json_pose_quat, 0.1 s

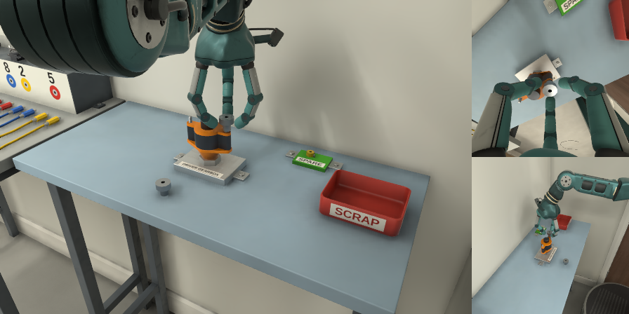R 487 197 114, -3 -2 -100, -78 -62 4, 33, tips 0 -25 153, 21 12 152, -22 13 152. Base. Camera 54 -204 393, 64 56 -52, 66 -76 -1
{"arm": {"position": [0.487, 0.197, 0.114], "rotation": [0.017, 0.901, -0.433, -0.010], "gripper": 0.033, "thumb": [0.000, -0.025, 0.153], "index": [0.021, 0.012, 0.152], "middle": [-0.022, 0.013, 0.152]}, "base": [0.000, 0.000, 0.000]}

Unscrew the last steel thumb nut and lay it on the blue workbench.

{"arm": {"rotation": [0.018, 0.899, -0.437, -0.010], "gripper": 0.034, "thumb": [0.000, -0.026, 0.152]}}
